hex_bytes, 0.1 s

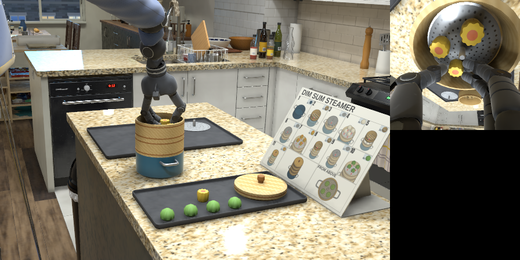R -85 418 1473, 12 93 34, -99 8 13, 30, tips 0 -27 177, 15 25 179, -15 25 178. Base. Camera 583, 1 29 96, 100 -3 0

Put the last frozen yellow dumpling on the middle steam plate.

7E87E475A7F0815804CD1800800800800800800800800800800800800
